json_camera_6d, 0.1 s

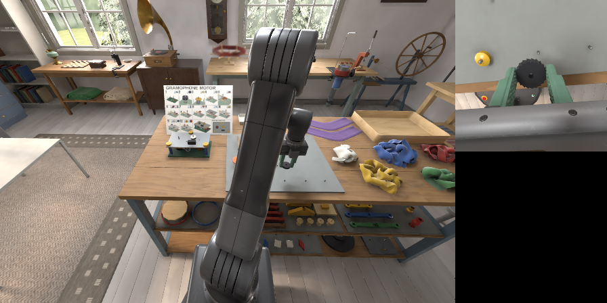R 259 56 787, -1 75 66, 100 2 -2, 37. Base. Head 3 41. Camera 679, 0 -75 -66
{"arm": {"position": [0.259, 0.056, 0.787], "rotation": [0.028, -0.659, 0.751, 1.000, 0.023, -0.017], "gripper": 0.037}, "base": [0.000, 0.000, 0.000], "head": [0.045, 0.720]}

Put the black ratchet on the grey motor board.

{"arm": {"position": [0.273, 0.070, 0.791], "rotation": [0.029, -0.658, 0.753, 1.000, 0.019, -0.022], "gripper": 0.027}, "base": [0.000, 0.000, 0.000], "head": [0.043, 0.721]}
